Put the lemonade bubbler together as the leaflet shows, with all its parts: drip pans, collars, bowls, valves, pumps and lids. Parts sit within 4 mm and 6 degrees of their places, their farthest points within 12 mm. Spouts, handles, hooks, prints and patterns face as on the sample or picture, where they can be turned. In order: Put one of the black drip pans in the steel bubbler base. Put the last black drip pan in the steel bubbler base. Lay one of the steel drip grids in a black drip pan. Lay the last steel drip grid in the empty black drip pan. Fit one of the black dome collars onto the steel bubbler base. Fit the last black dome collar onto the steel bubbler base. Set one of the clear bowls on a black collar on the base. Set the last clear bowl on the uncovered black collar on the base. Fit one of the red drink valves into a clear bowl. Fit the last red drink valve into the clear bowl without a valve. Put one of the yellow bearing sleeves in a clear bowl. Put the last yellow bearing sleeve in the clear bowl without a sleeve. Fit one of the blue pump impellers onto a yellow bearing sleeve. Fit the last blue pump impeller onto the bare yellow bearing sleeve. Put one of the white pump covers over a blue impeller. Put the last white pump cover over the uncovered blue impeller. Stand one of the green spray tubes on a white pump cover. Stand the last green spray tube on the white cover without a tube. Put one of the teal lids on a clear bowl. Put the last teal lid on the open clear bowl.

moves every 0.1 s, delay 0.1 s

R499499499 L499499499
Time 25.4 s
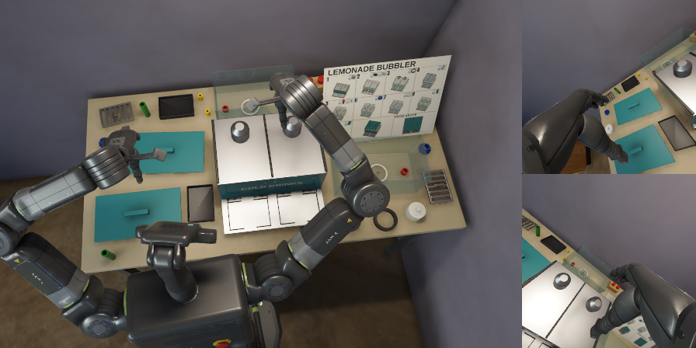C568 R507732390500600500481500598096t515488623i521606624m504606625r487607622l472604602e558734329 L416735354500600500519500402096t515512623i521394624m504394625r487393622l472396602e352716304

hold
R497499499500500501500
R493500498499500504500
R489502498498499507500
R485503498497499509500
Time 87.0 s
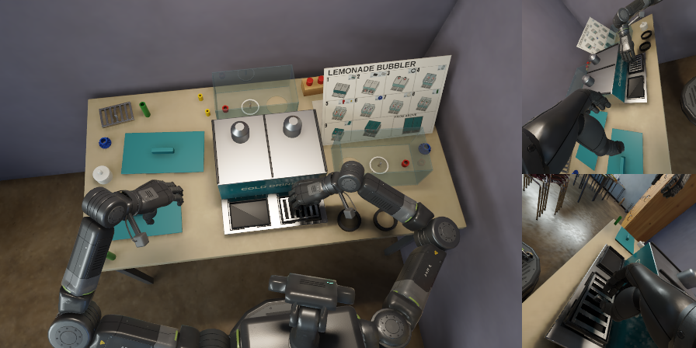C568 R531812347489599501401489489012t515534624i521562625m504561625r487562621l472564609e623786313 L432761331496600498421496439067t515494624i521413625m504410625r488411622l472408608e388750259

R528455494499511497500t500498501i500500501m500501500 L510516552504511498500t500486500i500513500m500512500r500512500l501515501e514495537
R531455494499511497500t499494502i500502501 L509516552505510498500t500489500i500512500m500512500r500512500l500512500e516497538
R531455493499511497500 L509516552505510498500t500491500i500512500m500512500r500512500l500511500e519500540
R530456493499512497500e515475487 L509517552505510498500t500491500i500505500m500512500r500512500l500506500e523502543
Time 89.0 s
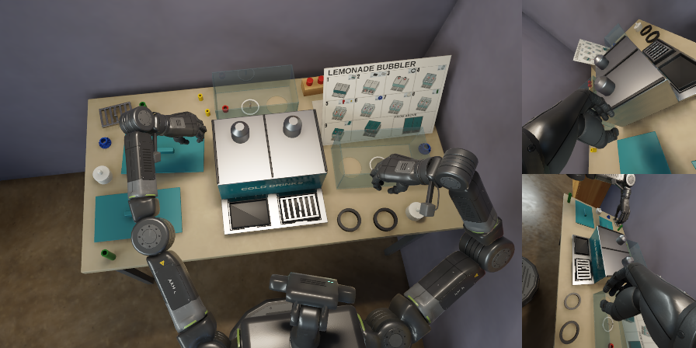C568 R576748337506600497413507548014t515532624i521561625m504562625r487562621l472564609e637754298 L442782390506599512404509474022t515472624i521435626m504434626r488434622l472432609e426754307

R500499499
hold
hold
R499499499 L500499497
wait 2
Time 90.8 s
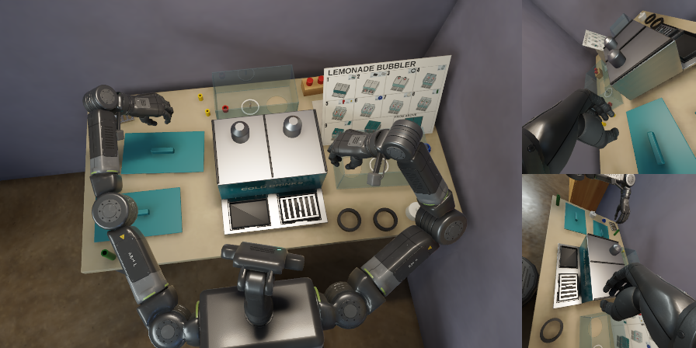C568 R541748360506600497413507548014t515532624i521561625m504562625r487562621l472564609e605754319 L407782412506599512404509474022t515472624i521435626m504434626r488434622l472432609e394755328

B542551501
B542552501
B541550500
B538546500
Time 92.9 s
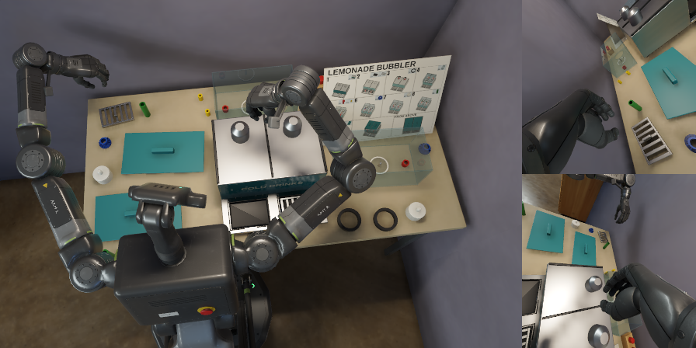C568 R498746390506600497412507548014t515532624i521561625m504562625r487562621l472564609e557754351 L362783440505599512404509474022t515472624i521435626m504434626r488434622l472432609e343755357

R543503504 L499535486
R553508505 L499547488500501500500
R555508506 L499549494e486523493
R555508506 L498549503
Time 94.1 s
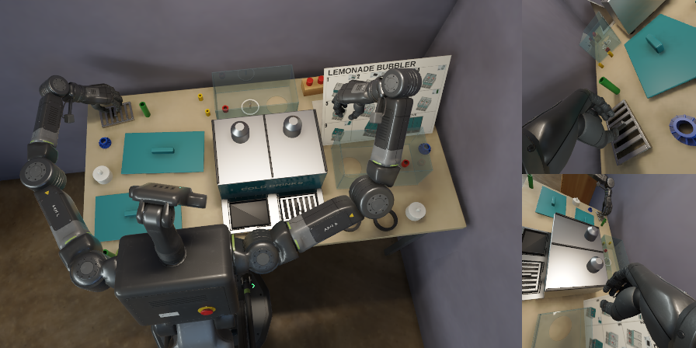C568 R563756397505600496412506548014t515532624i521561625m504562625r487562621l472564609e567752333 L360822442506599512404509475022t515472624i521435626m504434626r488434622l472432609e337774356

R538507504e491481508
R522507502e494489504
R508506500e499498501
R501504499
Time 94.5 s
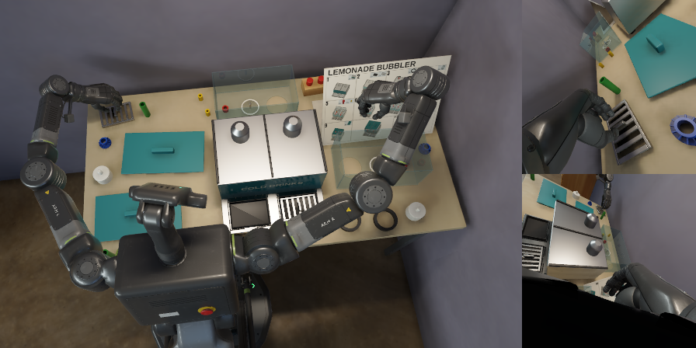C568 R577760398505600497412506548014t515532624i521561625m504562625r487562621l472564609e566748334 L360822442506599512404508475022t515472624i521435626m504434626r488434622l472432609e337775356

hold
hold
hold
hold
hold
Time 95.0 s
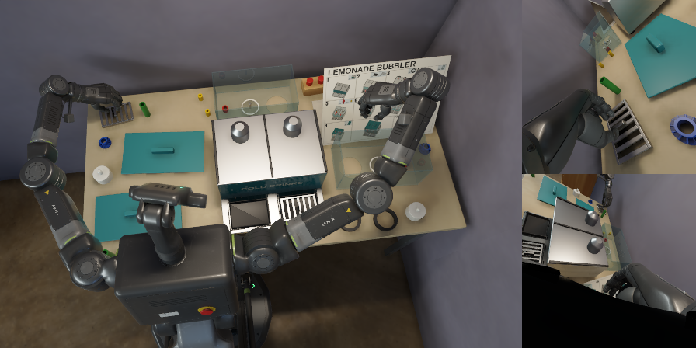C568 R577761398506600497412507548014t515532624i521561625m504562625r487562621l472564609e566749334 L360822442505599512404509475022t515472624i521435626m504434626r488434622l472432609e337775356

R498498499
R497497499
hold
hold
hold
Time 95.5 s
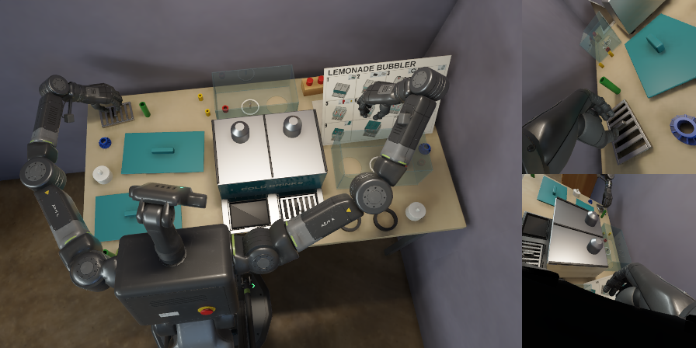C568 R576761399506600497412507548014t515532624i521561625m504562625r487562621l472564609e566749334 L360822442505599512404509475022t515472624i521435626m504434626r488434622l472432609e337775356

L500507499
L501514499
L501517499
L500514499t500497500i500503500m500504500r500503500l500503500
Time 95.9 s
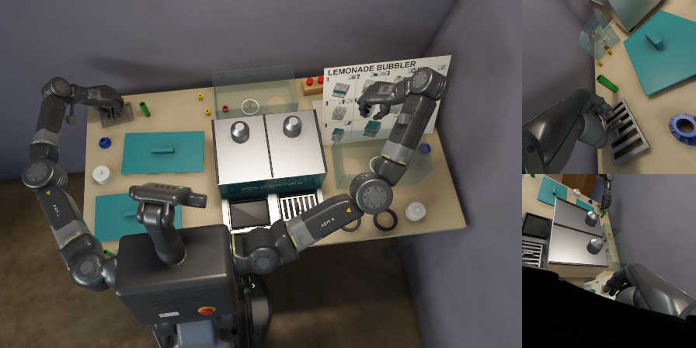C568 R576761399506600497412507548014t515532624i521561625m504562625r487562621l472564609e566749334 L361827442505599512404508474022t515472624i521435626m504434626r488434622l472432609e338777356

L500508499t500496499i500503499m500502499l500504500
L500504498t500492498i500506498m500503499
Lt500499500i500502500m500501500r500501500
Lt501496500i500503500m500502500
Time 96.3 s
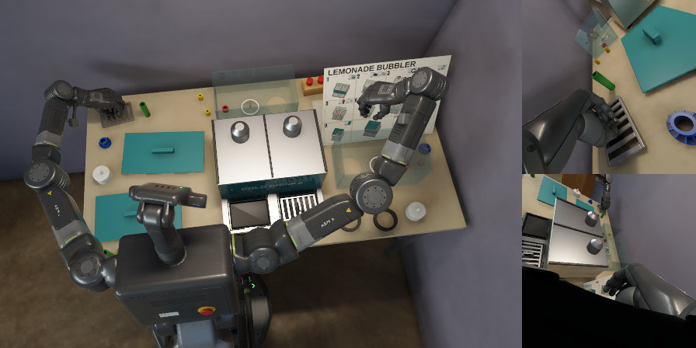C568 R576761399506600497412507548014t515532624i521561625m504562625r487562621l472564609e566748334 L361829442505599512404508475012t515466623i521439625m504438625r488437622l472436609e338779356

Lt501493498i500504499m500503499
Lt501492498i500505499m500503499r500507500l500506500
Lt501491497i500505498m500504499l500507500
R499498498
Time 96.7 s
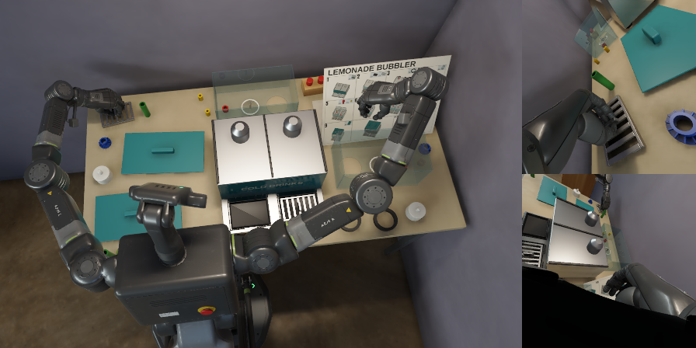C568 R576761399506600497412507548014t515532624i521561625m504562625r487562621l472564609e566749334 L361829442505599512404508475004t516461622i521442624m504441624r488443622l472442609e338779356

Li500506498r500503500
L499496499
L499493499
L500488499t501493497m500503499l500501500
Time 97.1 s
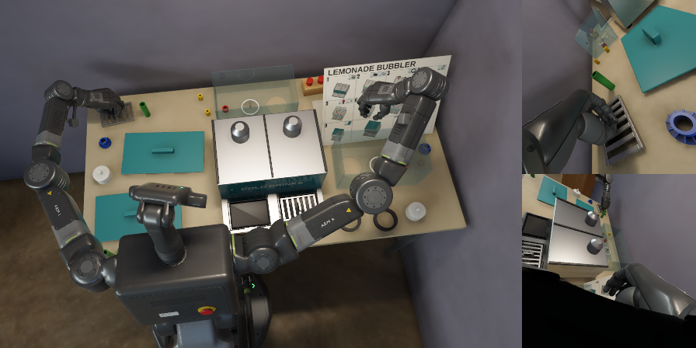C568 R576761399506600497412507548014t515532624i521561625m504562625r487562621l472564609e566749334 L361828442505599512404508474004t516461622i521443624m504441624r488445622l472443609e338778356

L500485498t501492498i499506498
L500486498
L499490499r500501500
L499494499i500507498m500503499l500501500
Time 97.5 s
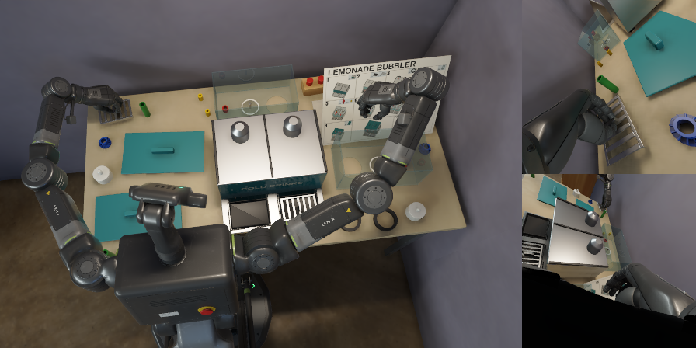C568 R576761398506600497412507548014t515532624i521561625m504562625r487562621l472564609e566749334 L361823442506599512404509475004t516461623i521443625m504442624r488446622l472444609e337776356

hold
hold
L501492498t501491497m500504499r500501500
L504483496e499489499
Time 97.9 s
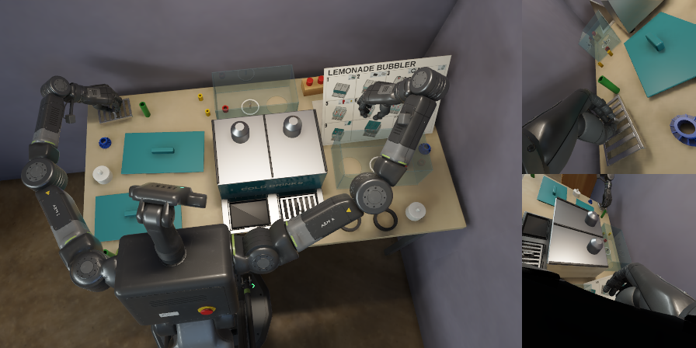C568 R576761399506600497412507548014t515532624i521561625m504562625r487562621l472564609e566749334 L361821442506599512404509474004t516462623i521443625m504442625r488447622l472445609e337776356

L513472490500501500500e491483493
L523464484501502501500
L531464479501502501500
L535466478501502501500
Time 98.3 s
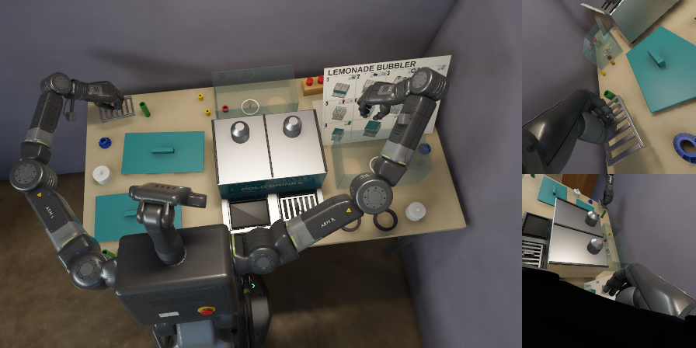C568 R576761398506600497412507548014t515532624i521561625m504562625r487562621l472564609e566749334 L371808435504599513403507477004t516462623i521443625m504443625r488447622l472445609e331768351

L539472475501502501500
L542476474501502501500e494484492
L542478473501502501500e497483494
L543478473501503501500e500484496
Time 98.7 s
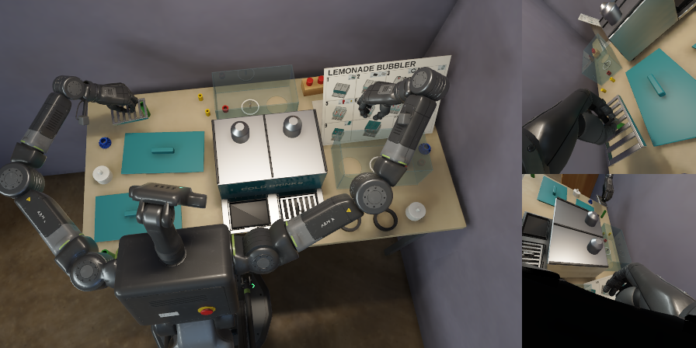C568 R576761399506600497412507548014t515532624i521561625m504562625r487562621l472564609e566748334 L387799426503599515402506479004t516462623i521443625m504443625r488447622l472445609e328761347

L542478473501503501500e503485499
L542478473501502501500e506485502
L542477473501502501500e509481503
L542478473501502502500
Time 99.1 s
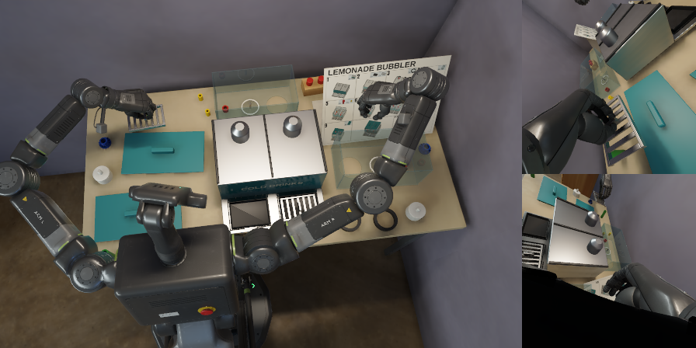C568 R576761399506600497412507548014t515532624i521561625m504562625r487562621l472564609e566748334 L405790414501599516402504483004t516462623i521443625m504443625r488447622l472445609e330754347

L542478473501502502500
L542478474501503501500
L542478474501503501500
L542478473501502501500e520477505
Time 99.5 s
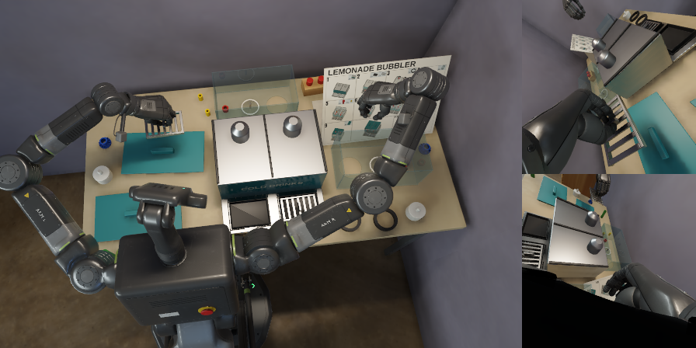C568 R576761399506600497412507548014t515532624i521561625m504562625r487562621l472564609e566748334 L425781402499598518401501487004t516462623i521443625m504443625r488447622l472445609e336746350

L541478473501502501500e522475504
L540479474501502501500e524476504
L536482477501502501500
L529487481501502501500
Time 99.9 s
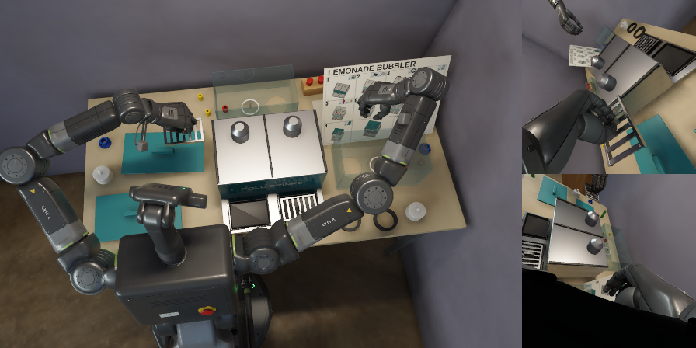C568 R577761398506600497412507548014t515532624i521561625m504562625r487562621l472564609e566748333 L440774393497598519401499489004t516462623i521443625m504443625r488447622l472445609e346736351

L517495488
L507502494
hold
hold
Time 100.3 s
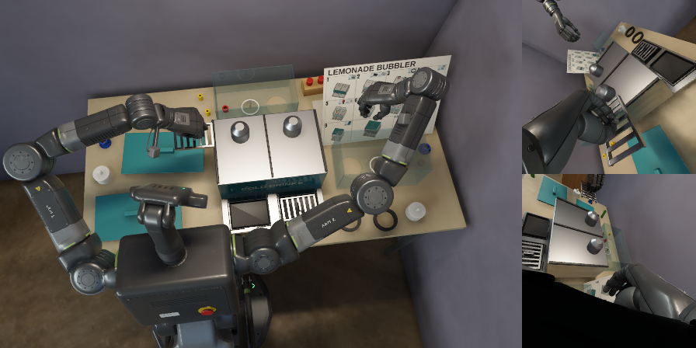C568 R576761399506600497412507548014t515532624i521561625m504562625r487562621l472564609e566748334 L444774389497598520400499490004t516462623i521443625m504443625r488447622l472445609e349734352

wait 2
L499499499
hold
L498499500
Lt500490497i499508498m501504498l501501500
hold
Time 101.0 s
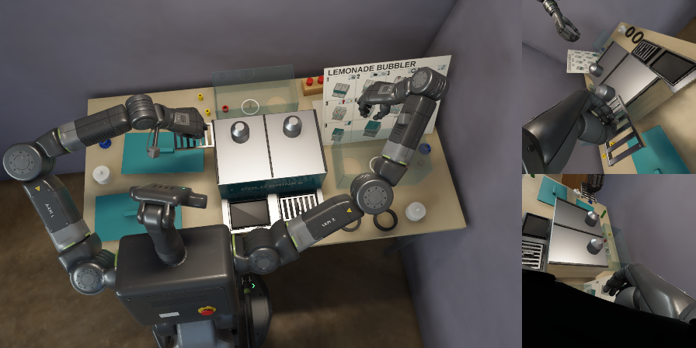C568 R576761399506600497412507548014t515532624i521561625m504562625r487562621l472564609e566748334 L444774390497598520400499490004t516462623i521443625m504443625r488447622l472445609e349735352

hold
Lm500505498r500501500l500501500
hold
B497498500
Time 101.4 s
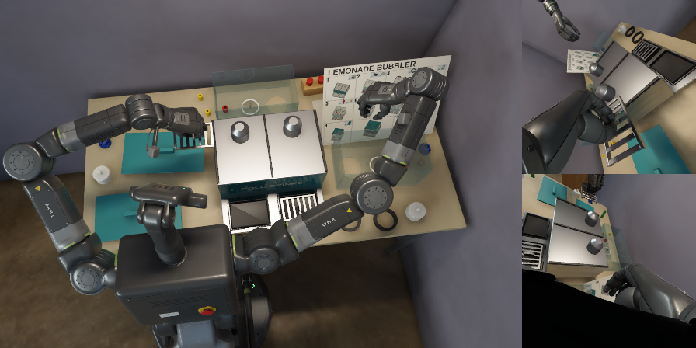C568 R576761399506600497412507548014t515532624i521561625m504562625r487562621l472564609e566748333 L444774390497598520400499490003t515462623i520444625m504443625r488448622l473446609e349735352

B490493500
B480486500
B470479500
B460472500
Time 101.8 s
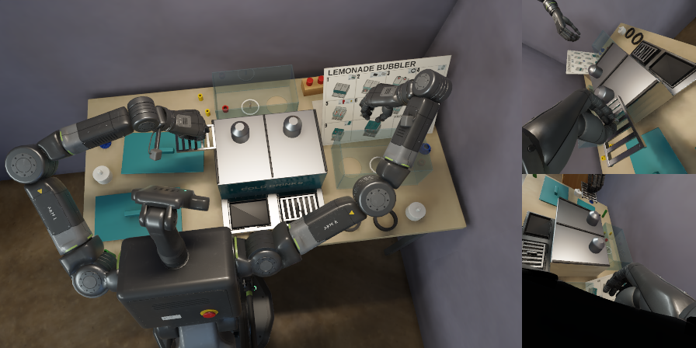C568 R581761394506600496412507548014t515532624i521561625m504562625r487562621l472564609e572749326 L448774385497598519400499490003t515462624i520444625m504443625r488448622l472446609e356734345

B454468500
B451466500
B449465500
B449465500
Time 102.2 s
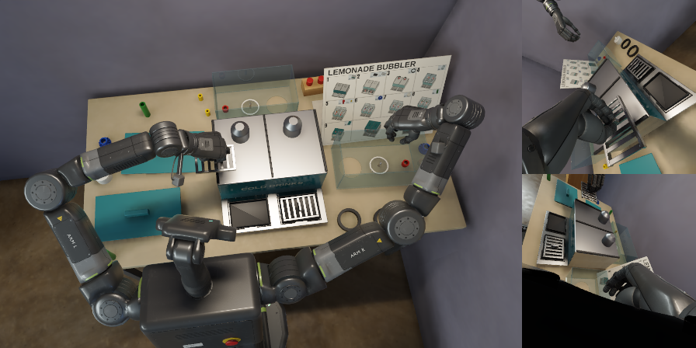C568 R600761372506600497412507548014t515532624i521561625m504562625r487562621l472564609e590748306 L468774363497598520400499490003t515462624i520444625m504443625r488448622l472446609e373735325

B454468500
B459471499
B465476500
B475482500
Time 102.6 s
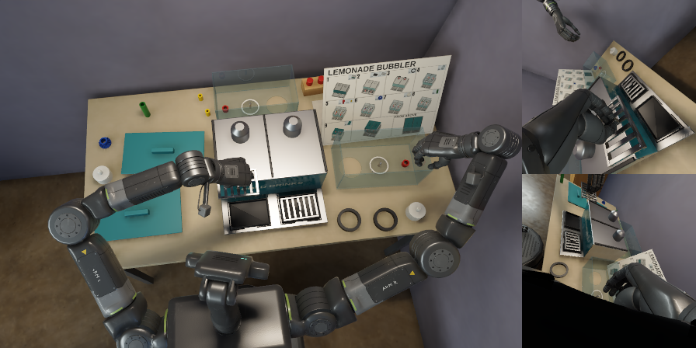C568 R616761354506600497412507548014t515532624i521561625m504562625r487562621l472564609e604748290 L483774346497598520400499490003t515462624i520444625m504443625r488448622l472446609e388735308

B485489500
hold
hold
hold
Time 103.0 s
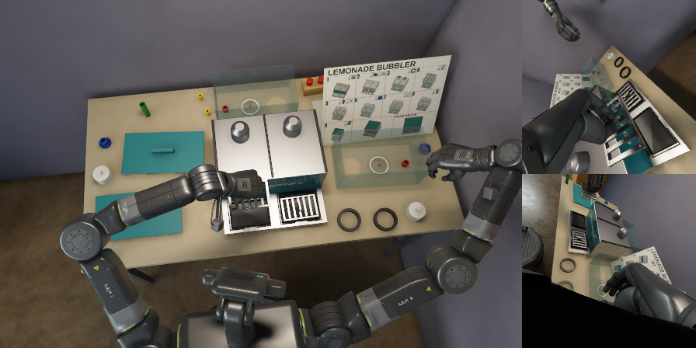C568 R619761351506600497412507548014t515532624i521561625m504562625r487562621l472564609e608748286 L486774342497598520400499490003t515462624i520444625m504443625r488448622l472446609e391735305

hold
hold
hold
hold
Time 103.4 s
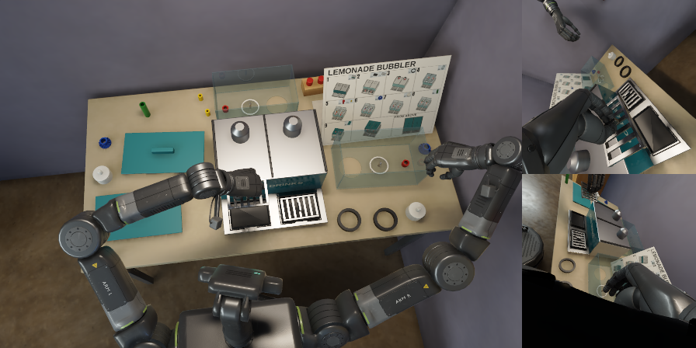C568 R618761351506600497412507548014t515532624i521561625m504562625r487562621l472564609e608748286 L486773342497598520400499490003t515462624i520444625m504443625r488448622l472446609e391735305

hold
hold
hold
R498499497500499500500t500498500i500502500m500502500r500502500l500502500 L499505498
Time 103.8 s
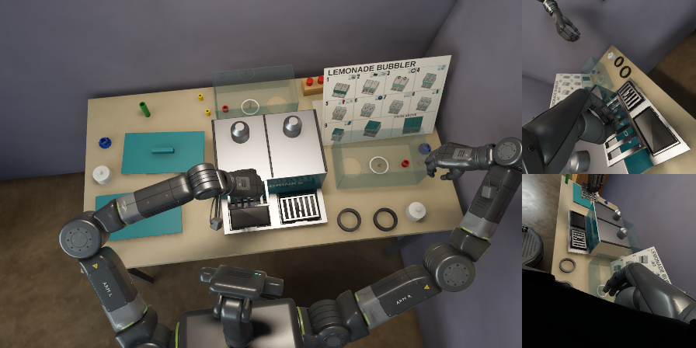C568 R618761351506600497412507548014t515532624i521561625m504562625r487562621l472564609e608748286 L486774342497598520400499490003t515462624i520444625m504443625r488448622l472446609e391735305

R495503495500498500500t500492500i500507500m500507500r500507500l500507500 L499513498
R491519493501495501500t500487500i500513500m500512500r500512500l500511500 L498526499
R488537491501493501500t500484500i500516500m500516500r500513500l500515500 L498536499e498513506
R488547489500493502500t500483500i500517500m500517500r500515500l500517500 L499544498e496515506
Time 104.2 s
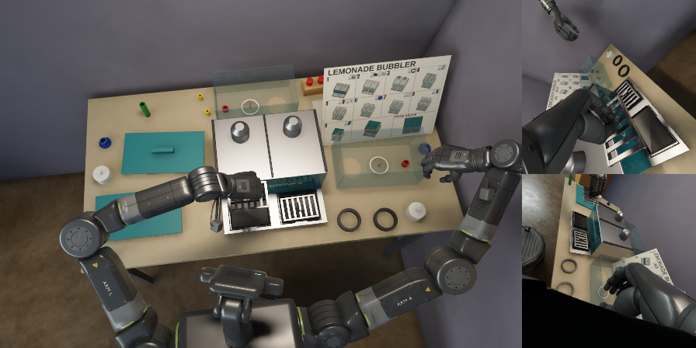C568 R615769349506600498409506542039t515520624i521574625m504574625r487574621l472576610e612756281 L486784342497598520400499490003t515462624i520444625m504443625r488448622l472446609e390739306

R486550488500492502500t500482500i500517500m500517500r500517500l500516498 L499546498e497516507
R486550488501492502500t500482500i500517500m500517500r500519500l500514496e508517487 L498546498e498517507
R486550488501492502500t500482500i500517500m500517500r500515500l500514495e509525480 L497545498e500517506
R485551488501492502500t500487499i500510500m500513500r500514500l500511495e507526480 L497539498
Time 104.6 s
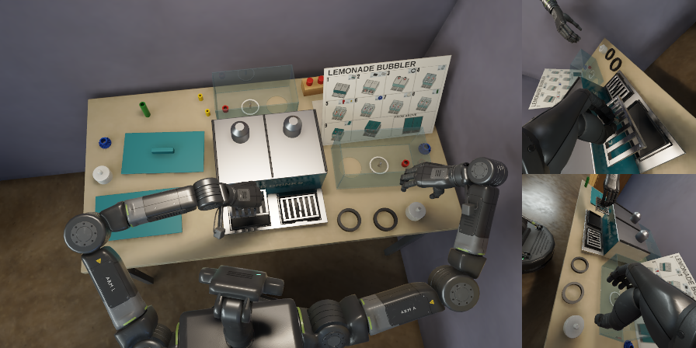C568 R610790345504600498405504531085t515497625i521598626m504597625r487596622l472597606e616767272 L485804342497598520400499490003t515462624i520444625m504443625r488448622l472446609e389746309

R486553487501492502500i500506499e505523482 L499530498
R486549488501492502500l500502499e503516485 L500518498
R486549488501492502500e503513487 L499511498
R488542490500493502500e502509491 L499504499e499506503
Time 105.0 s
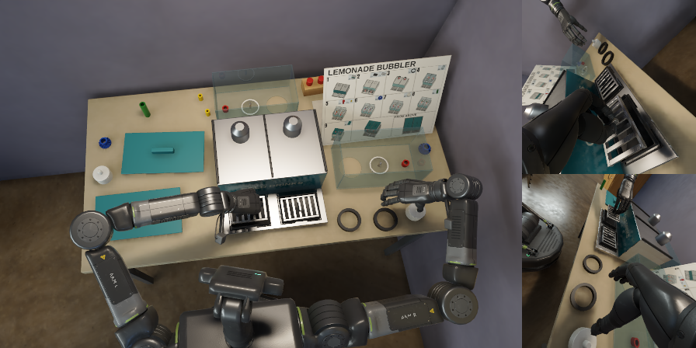C568 R604810341502600499402502521096t515491624i521603625m504604625r487604622l472603603e618775265 L485813342497598520400499490003t515462624i520444625m504443625r488448622l472446609e389748310

R491535492500495501500e502505494
R495523496
R498511498501499500500
R499504498 L499498499
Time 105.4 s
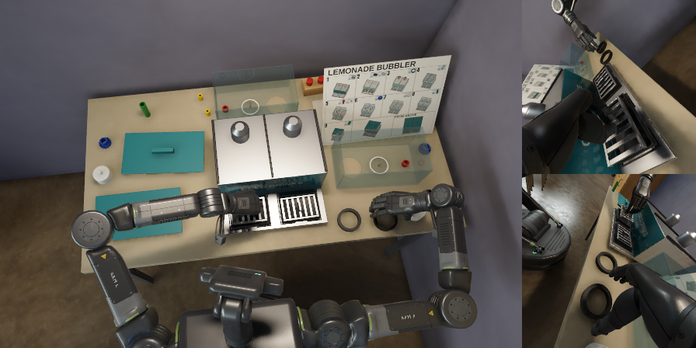C568 R601824339500600500401501515096t515490623i521604625m504604625r487605622l472602603e618777263 L485814342497598520400499490003t515462624i520444625m504443625r488448622l472446609e389750310

hold
hold
hold
Rt500501501i500499501m500499500r500499500 L501499499
L501500499499501500500
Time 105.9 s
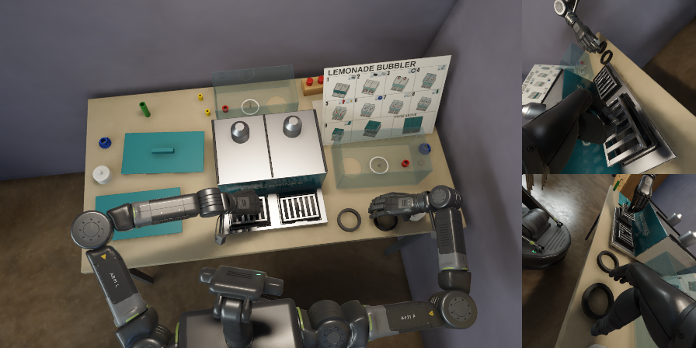C568 R601824338500600500401500515096t515490623i521604625m504604625r487605622l472602603e618777263 L485814342497598520400499490003t515462624i520444625m504443625r488448622l472446609e389750311

Rr500499500 L501503499
L500504499
L499505499
L499505498
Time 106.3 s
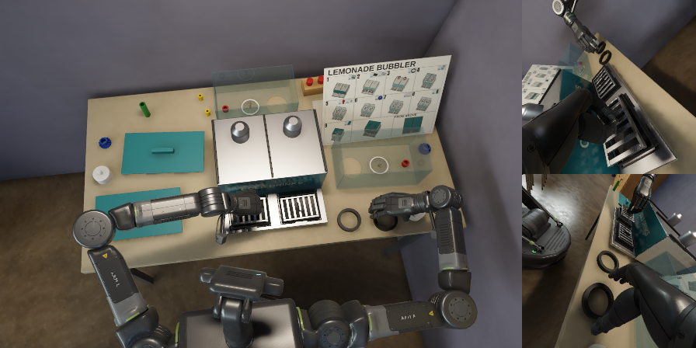C568 R601824339500600500401500515095t515491624i521601626m504603625r487603622l472602603e618777263 L485816342497598519400499491003t515462624i520444625m504443625r488448622l472446609e389751311

L501504497
L502502497500500499500
L500503499497500497500
L497505501494500494500
